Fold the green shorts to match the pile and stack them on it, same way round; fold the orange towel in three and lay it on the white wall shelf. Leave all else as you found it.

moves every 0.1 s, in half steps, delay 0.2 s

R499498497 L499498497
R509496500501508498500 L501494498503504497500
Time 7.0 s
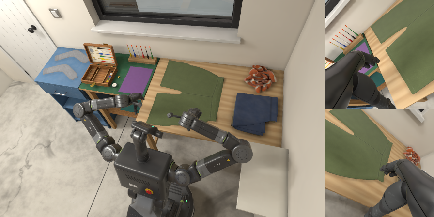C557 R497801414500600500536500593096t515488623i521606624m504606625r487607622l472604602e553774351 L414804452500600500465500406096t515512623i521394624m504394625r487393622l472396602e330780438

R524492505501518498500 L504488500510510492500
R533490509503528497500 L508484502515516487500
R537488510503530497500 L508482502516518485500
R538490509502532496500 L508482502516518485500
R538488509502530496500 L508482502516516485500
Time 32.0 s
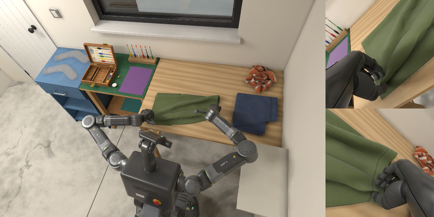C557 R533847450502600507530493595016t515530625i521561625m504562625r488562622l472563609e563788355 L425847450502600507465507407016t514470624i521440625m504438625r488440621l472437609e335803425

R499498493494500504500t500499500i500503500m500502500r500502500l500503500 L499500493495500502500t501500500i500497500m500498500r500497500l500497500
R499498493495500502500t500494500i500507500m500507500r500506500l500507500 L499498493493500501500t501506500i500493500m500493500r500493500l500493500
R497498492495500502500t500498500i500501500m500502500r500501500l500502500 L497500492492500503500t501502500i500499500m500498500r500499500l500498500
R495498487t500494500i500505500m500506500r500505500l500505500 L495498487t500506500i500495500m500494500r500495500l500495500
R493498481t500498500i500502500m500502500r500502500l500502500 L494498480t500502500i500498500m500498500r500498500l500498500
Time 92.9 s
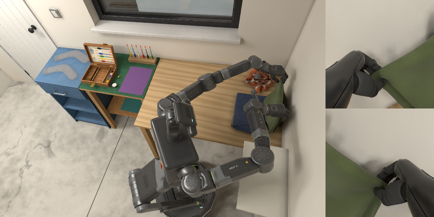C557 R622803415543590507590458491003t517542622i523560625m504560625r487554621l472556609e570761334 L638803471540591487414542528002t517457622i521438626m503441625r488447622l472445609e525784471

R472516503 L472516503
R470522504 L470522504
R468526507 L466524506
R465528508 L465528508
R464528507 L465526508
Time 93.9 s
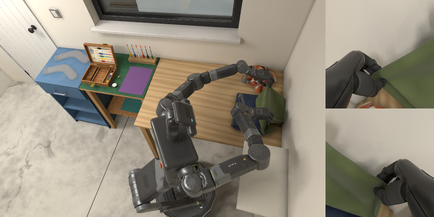C557 R606816419543590507590458491003t517542622i523560625m504560625r487554621l472556609e569767340 L622816476540591487414542528002t517457622i521438626m503441625r488447622l472445609e508796484

R469520506e496528514 L469520506
R469522506e496542514 L469520506
R472520505e496546509 L471520506
R481514502 L481514502
hold
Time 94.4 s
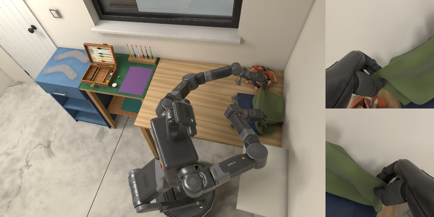C557 R599822421543590507590458491003t517542622i523560625m504560625r487554621l472556609e568772343 L615822478540591487414542528002t517457622i521438626m503441625r488447622l472445609e500800488

hold
R499496497
hold
hold
hold
R484506501e497522507 L484504501
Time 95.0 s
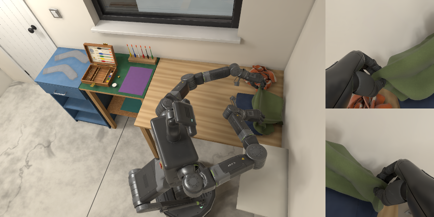C557 R597824422543590507590458491003t517542622i523560625m504560625r487554621l472556609e568776344 L613824478540591487414542528002t517457622i521438626m503441625r488447622l472445609e498801488

R471514506e492540512 L471512506
R461520508e489552515 L463518509
R463518509e487550514 L463516509501500498500
R464520507e486550516 L462520507
R464520507e484548517 L464520507
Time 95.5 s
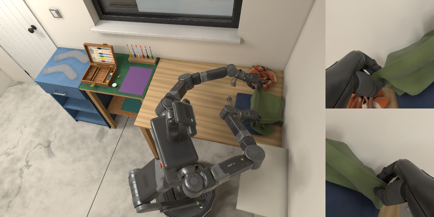C557 R592827424543590507590458491003t517542622i523560625m504560625r487554621l472556609e567782345 L608827480540591487414542528002t517457622i521438626m503441625r488447622l472445609e493802490

R466518506 L465518508
R466518506 L468514507
R468518507e484528517 L468516507
R468518507e482538516 L468518507
R471518506e482534516 L468518507
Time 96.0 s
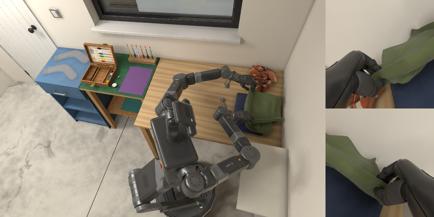C557 R583832426543590507590458491003t517542622i523560625m504560625r487554621l472556609e563792349 L600832482540591487414542528002t517457622i521438626m503441625r488447622l472445609e484804493

R471516506 L471516506
R473516505 L473514505
R476516504e483524512 L476514504
R478516505e482528510 L479514503
R481512502e482526510 L481514502
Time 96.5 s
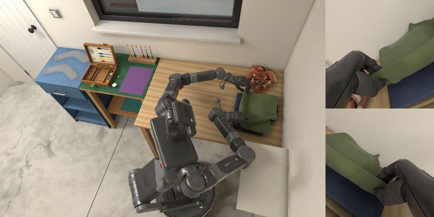C557 R576837428543590507590458491003t517542622i523560625m504560625r487554621l472556609e559799352 L592837484540591487414542528002t517457622i521438626m503441625r488447622l472445609e476805495

R487508500 L488508501
hold
hold
hold
hold
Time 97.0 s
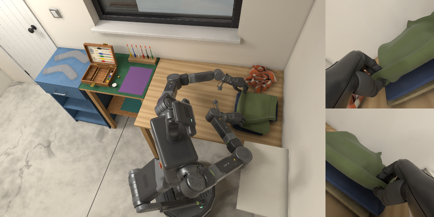C557 R573840429543590507590458491003t517542622i523560625m504560625r487554621l472556609e556804353 L590840485540591487414542528002t517457622i521438626m503441625r488447622l472445609e473805495

hold
L498498499
hold
L498498499
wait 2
Re504488506
Re510462511
Re515440516
Re511434518
Re508430521
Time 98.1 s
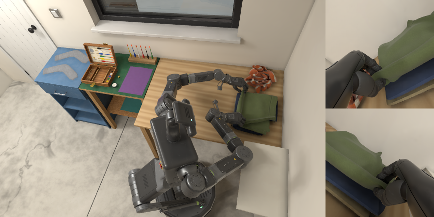C557 R573840429543590507590458491003t517542622i523560625m504560625r487554621l472556609e557801354 L590840485540591487414542528002t517457622i521438626m503441625r488447622l472445609e473805495

Re503430523
Re501448518
hold
hold
hold
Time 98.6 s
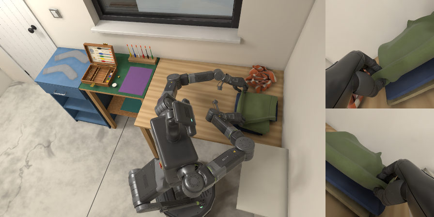C557 R573839429543590507590458491003t517542622i523560625m504560625r487554621l472556609e559784358 L590840485540591487414542528002t517457622i521438626m503441625r488447622l472445609e473805495

hold
R491502500 L491500500
R486506502e493518506 L486504502
R483508503e490526507 L483508503
R483506503e491528505 L483508503
R487506500e492524503 L487508500
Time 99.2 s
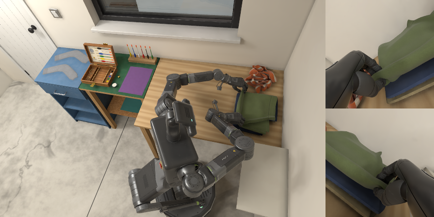C557 R572840429543590507590458491003t517542622i523560625m504560625r487554621l472556609e559785359 L588840486540590487414543528002t517457622i521438626m503441625r488447622l472445609e472805495

R489508499e493524501 L489508499
R491508500e493522501 L492508498
R491510500e495522502 L493508501
Re496516500
L496506500
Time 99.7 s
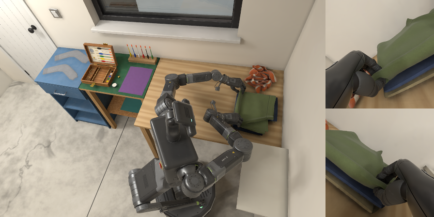C557 R570842430543590507590457491003t517542622i523561625m504561625r487554621l472556609e557791359 L586842486541590487414543528002t517456622i521438626m503441625r488447622l472445609e469805496

hold
L496506498
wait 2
R496502498t501521490i497484494m501491497 L496504498t502477488i499522492m501510496
R496500498t501518492i497486495m500492497e499512497 L496502498t500490496i500514496m501506498r500497500l500497500
R496498500t500512495i498489496m500494498r500501500l500501500e497518497 L496500498t498506501i501505498m501500499r500493500l500493500
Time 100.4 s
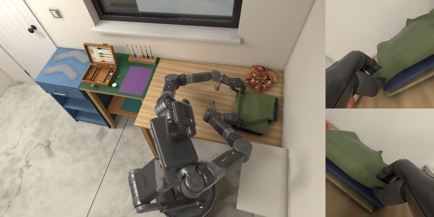C557 R569842430544590507590457491003t517542622i523561625m504561625r487555621l472556609e557793359 L586842487541590486414543528002t517456622i521437626m503440625r488447622l472445609e469806496

R496498498t499500500i499495499m500498499r500505500l500505500e497520497 L496498498t498511503i501503499m501500500r500493500l500493500
R496496498t499489502i499503500m500503500r501509500l499509500e497516497 L496496498t498515502i500499498m500495499r500491500l501492500
R497494497t499491502i499500500m501500500r500506500l501506500e497514497 L497494497t498511502i500501499m500497500r500496500l500496500
Rt499487501i500506500m500506500r500508500l500508500e497512497 L499494497501500503500t498516501i500496499m500493500r500493500l500493500
R499494497501500503500t500494500i500501500m500502500r500502500l501502500 L499496497503500503500t498512501i500498500m500498500r500497500l500497500
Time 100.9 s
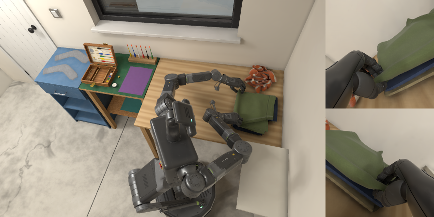C557 R569842430543590507590458491012t515535624i521562626m504562625r487561621l472563609e557796358 L585841487541590487414543528013t516465624i521437625m504438625r488438622l472436609e469805496

R499494497500500504500t500493500i500506500m500506500r500506500l500506500e498516495 L499496497503500503500t499516500i499493500m500494500r500493500l500493500
R501494498500500504500t500500499i500501500m500501500r500501500l500501500e496518494 L500494496501500503500t500501500i499496500m500498500r500497500l500497500
R502494496501500503500t500496500i500506500m500506500r500507500l500507500e496518494 L500494496500500504500t501501500i500493500m500494500r500494500l500494500
R499494497501500503500t500499500i500501500m500501500r500502500l500502500e497512497 L500492496t501498500i500496500
R499496497501500503500t500494500i500507500m500506500r500507500l500507500 L500492496503500503500t501502500i500495500m500494500r500494500l500494500
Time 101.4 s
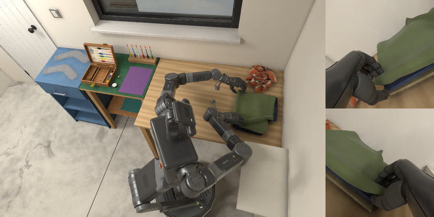C557 R569841430540591507591460491026t515526624i521567626m504567625r487567621l472569609e556799356 L585841487538592488413540528034t514480625i521430625m504432625r488431622l472429609e469804496

R499494497500500504500t500498500i500502500m500501500r500501500l500501500 L499492497503502503500t500501500i500499500m500497500r500498500l500497500
R496484498500498509500t500494500i500506500m500506500r500506500l500506500 L496482498503502508500t500503500i500498500m500497500r500497500l500497500
R494474499502498514500t500499500i500501500m500501500r500501500l500501500 L494474499505500513500m500498500l500498500e509472509
R493468501501498516500t500496500i500504500m500504500r500504500l500504500 L494468499506500516500i500498500r500498500
R494468499501498518500 L494466499505500518500
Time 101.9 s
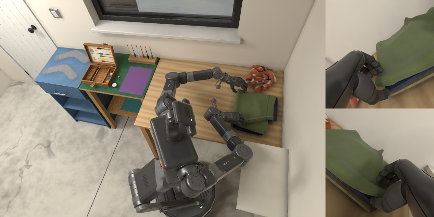C557 R568839430535593508593465492038t515520624i521574626m504573625r487574622l472576610e557801355 L585839487533594489411535529041t515481625i521425625m504425625r488425622l472423609e471803497

R501462498501498516500e512474497 L499462497505500518500
R509456495501498516500e519456493 L507454494506500516500
R511452494501498516500e521446492 L512452492506500516500
R512452492501498516500e519444491 L514452493506500516500
R512452492501498516500e518444490 L514452493506500516500
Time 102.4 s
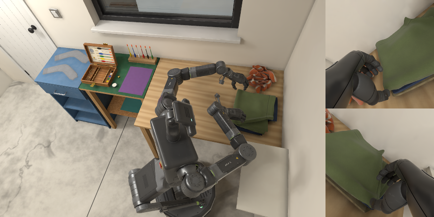C557 R569829430520598509598481493044t514518624i521576626m504576625r487577622l472578610e561792353 L585829487518598494407519531043t515482625i521424625m504424625r488423622l472422609e478795498

R514450493501498516500e516444490 L515450491505500513500
R519450493500500513500e514444489 L518450490504500511500
R524448491501500512500e513440486 L523448489502500510500
R527448490500498509500e510440483 L527446488503500508500
R529448489501498507500e508440482 L527448488503500508500
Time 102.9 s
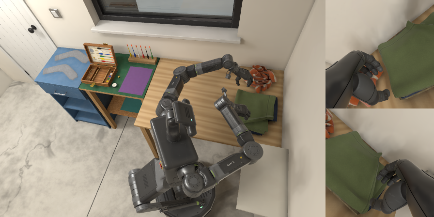C557 R572818429508599510600492494044t514518624i521576626m504576625r487577622l472578610e565781350 L589818486507600497405508531043t515482625i521424625m504424625r488423622l472422609e487791497

R527448488501500507500e506438483 L527448488503500508500
R525452489501500507500e503448488 L525452489503500508500
R517468492500500504500e501468494 L515466491
Re500488496
R499496497
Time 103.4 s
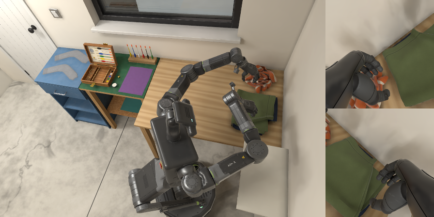C557 R579806427501599511600499495044t514518624i521576626m504576626r487577622l472578610e567766346 L595806484500600499405500531043t515482625i521424625m504424625r488423622l472422609e500785492

hold
L499498497
R498496495500498500500 L501498503501496498500
R494494493500494500500e501486494 L501500512502488496500
R491490491498492499500e500476491 L502502521502480496500
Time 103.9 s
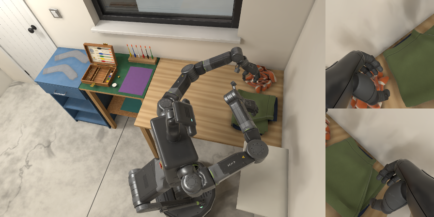C557 R579805427501599510600500495044t514518624i521576626m504576625r487577622l472578610e567764345 L596806484500600500405500531043t515482625i521424625m504424625r488423622l472422609e501784492

R487486490498492499500e500476491 L503502528501476494500
R486484487496490500500e500476491 L503504532501472494500
R486484487496488500500e501478489 L504506535502470492500
R486482487496486500500e500474487 L505506537502468492500i500501500r500501500
R485484484496486500500 L504506539502466492500
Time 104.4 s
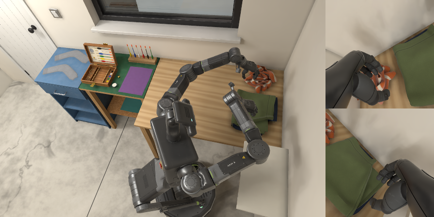C557 R577803425500600508600499502044t514518624i521576626m504576625r487577622l472578610e567759343 L597807491504600501401504512043t515482625i521424625m504424625r488423622l472422609e498784493

R485480484496486498500 L503504541502464492500t500499500m500501500l500501500
R483484484498484499500 L504506539502462492500
R483480484498484499500 L505506542502462492500
R485482484496486500500 L507506543502464492500
R484482486496486500500 L506506540503464493500i500501500
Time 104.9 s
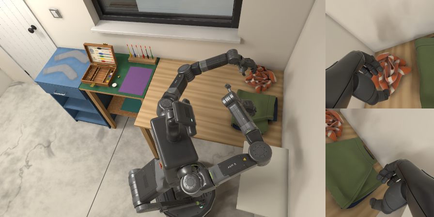C557 R573799422500600505599499515044t514518624i521576626m504576625r487577622l472578610e567755338 L598809501511599504403511481042t515482625i521425625m504425625r488424622l472422609e495786494

R484484486496486500500 L505506537503466493500
R484484486496486500500 L504506535502468492500
R486484487498488499500 L505504533502470492500
R488486488498490499500 L505504528503474495500t500499500m500501500r500501500
R492488490498492499500 L503502523502478496500
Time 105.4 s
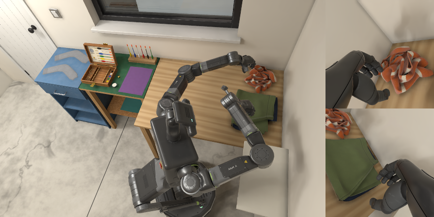C557 R570795418500600501596500528044t514518624i521576626m504576625r487577622l472578610e568752334 L600812513516598510415518451041t515481625i521425625m504425625r488424622l472423609e495788494

R493490492498494499500 L501500516502484496500
hold
L497498501
L498498499500498500500
hold
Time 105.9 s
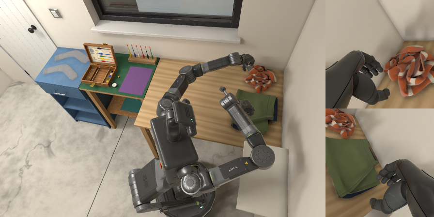C557 R568793417501600500595499533044t514518624i521576626m504576625r487577622l472578610e568751333 L601812517517598512422521442040t515481625i521425625m504426625r488425622l472423609e497788493

L499496497500500500500
hold
L497496497
hold
L492498498 B501500498
L486498502500498500500 B502501496
L475496506500496500500 B503503493
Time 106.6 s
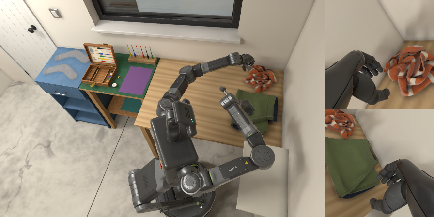C557 R568794417500600500595499532044t514518624i521576626m504576625r487577622l472578610e568751333 L601812517517598512422521441040t515481625i521425625m504426625r488425622l472423609e497788493

L467496509500496500500 B505504490
L459496512500494500500 B506504487
L452498513500494500500 B507505485
L445496514500492500500e451492521 B508506483
L437496517500492500500e445488523 B509506481
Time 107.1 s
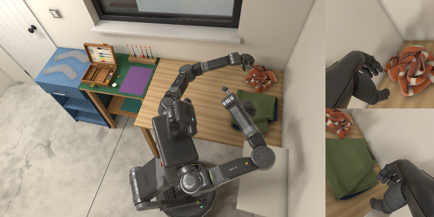C557 R572794416500600500596500529044t514518624i521576626m504576626r487577622l472578610e569751331 L601812517517598512422521441040t515481625i521426625m504426625r488425622l472423609e496788498

L434498520500490500500 B510506479
L432498519500490500500 B510507478
L432496519500490500500 B510507478
L428496522500490500500 B510507478
L426494521500490500500 B511507478
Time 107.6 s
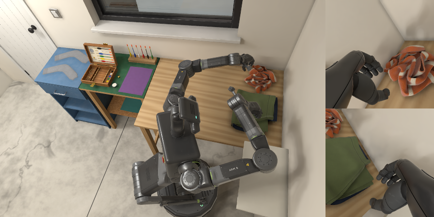C557 R579794413500600500598500522044t514518624i521576626m504576625r487577622l472578610e570751329 L601812517517598513422521441040t515481625i521426625m504426625r488425622l472423609e496786505

L430496518499492502500 B510507478
L434498518499492502500 B510507479
L439498518500492500500 B509506481
L444496516500492500500 B508505483
L450496512502492501500 B507505484
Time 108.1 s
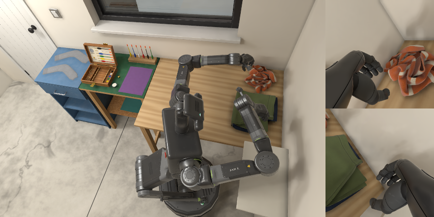C557 R587794409500600500599500514044t514518624i521576626m504576625r487577622l472578610e571751326 L601812518517598512422521441040t515481625i521426625m504426625r488425622l472423609e496781513

L457494511502494501500 B506504487
L465498510500496500500 B505503490
L473496505 B503503493
L484496501500498500500 B502502495
hold
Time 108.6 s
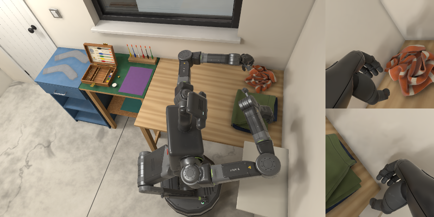C557 R592794405500600500600500508044t514518624i521576626m504576625r487577622l472578610e572751323 L600812518517598513422521441040t515481625i521426625m504426625r488425622l472423609e496776516

L496498498
hold
hold
hold
L511504494500504500500l500501500
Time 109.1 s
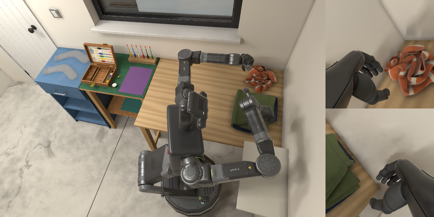C557 R593793405501600500600499508044t514518624i521576626m504576625r487577622l472578610e572751323 L600812518517598513422521441040t515481625i521426625m504426625r488425622l472423609e496774517

L526510492501510498500t500499500i500501500m500501500r500501500l500502500
L540516490501516498500t500495499
L545520488501518498500t500498500i500501500m500501500r500502500
L551522486501518498500t500497500i500501500m500501500r500501500
L555524486501520498500t500494499i500503500m500502500r500501500l500501500
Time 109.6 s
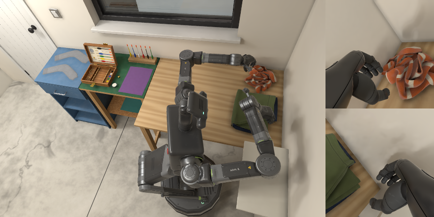C557 R593794405501600500600499508044t514518624i521576626m504576625r487577622l472578610e572751323 L606815517518598512418522447037t515478624i521426625m504427625r488426622l472424609e501778516

L559524486502522496500t500499500i501500500m500501500r500501500
L560526484502522496500t500496499i500502500m500502500l500502500
L560526484502522496500t500503500m500501500r500501500
L560526484501524498500t500502500m500501500r500502500
L559526486501522498500
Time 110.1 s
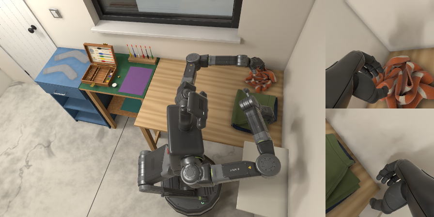C557 R593794405501600500600499508044t514518624i521576626m504576626r487577622l472578610e572751323 L620822514521597509411523461032t515475624i521428625m504428625r488428622l472425609e509784514

L557526486502522496500t500500501i500501500m500501500l501501500
L554524487502520496500t500497500
L549520489502518496500t500499500m500501500r500501500l500502500
L541516488501514498500t500497500i500501500m500501500l500501500
L533512491501512498500t500501500
